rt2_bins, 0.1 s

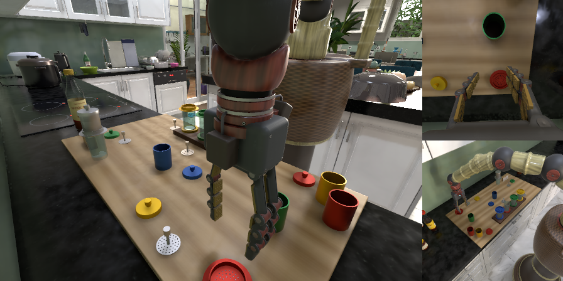R 769 281 90, -1 -1 -100, -3 100 -1, 70. Camera 952 423 341, -61 -66 -43, -74 67 1

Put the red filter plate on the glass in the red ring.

0 137 134 123 128 128 128 119
